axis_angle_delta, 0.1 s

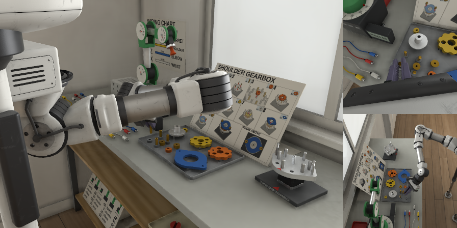R 718 203 80, 64 26 -73, 39 -92 1, 9. Base. Camera -10 -605 538, 67 65 -36, 69 -72 0

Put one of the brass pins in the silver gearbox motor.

position: 0.5 -4.1 3.1; rotation: 0.00 0.00 -1.00 3.8; gripper: 0.0
base: 0.0 0.0 0.0
